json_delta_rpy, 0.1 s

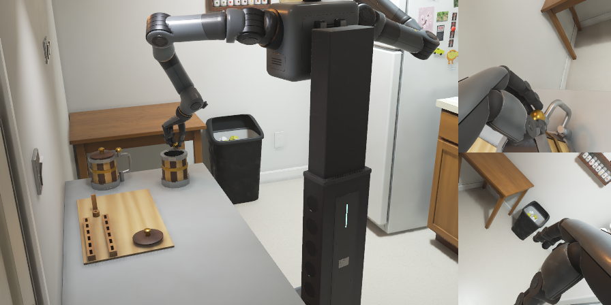R 374 -478 1343, 0 0 -100, 100 0 0, 96, tips 17 -13 122, 29 106 123, 6 107 125, -18 107 121. L 461 352 966, 0 0 -100, -86 -50 0, 16, tips 17 -30 123, 25 -61 125, 6 -63 125, -14 -42 56. Base. Camera -1295 1072 1603, 82 -45 -34, -49 -87 -3

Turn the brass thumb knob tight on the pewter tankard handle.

{"left": {"position": {"x": -0.5, "y": -0.2, "z": 0.0}, "rotation": {"roll": 0.1, "pitch": 0.0, "yaw": -3.3}, "grip": 0.17, "thumb": {"thumb_x": 0.0, "thumb_y": 3.5, "thumb_z": 1.0}, "index": {"index_x": 0.0, "index_y": -2.0, "index_z": 0.5}, "middle": {"middle_x": 0.0, "middle_y": -2.0, "middle_z": 0.5}}}
